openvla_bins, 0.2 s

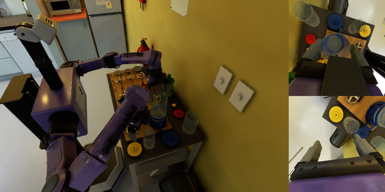R -22 149 665, 3 71 70, 47 -63 62, 94. L 84 1 813, 19 92 35, -92 29 -25, 87. Base. Camera 818, -3 -71 -70

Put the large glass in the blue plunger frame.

128 128 128 128 128 128 255 128 129 129 128 128 128 236 128 128 128
